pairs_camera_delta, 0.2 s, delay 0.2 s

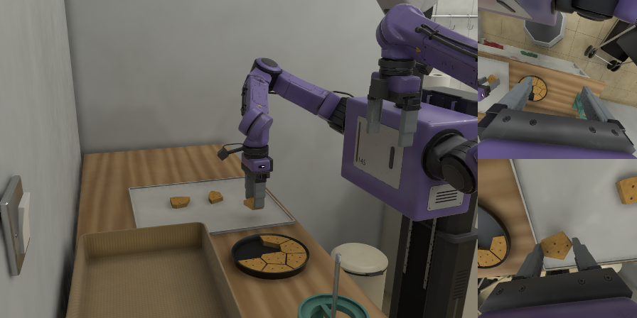R 44 109 1260, 0 95 30, -31 -29 91, 57. L 309 -52 948, -1 95 31, 34 30 -89, 94. Base. Camera 566, 1 -95 -32

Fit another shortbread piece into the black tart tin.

R: position x=+12 y=+29 z=-85 rotation rx=-1.1 ry=-33.5 rz=-12.1 grip=-2 | L: position x=+0 y=+0 z=+0 rotation rx=+0.1 ry=+0.0 rz=+0.0
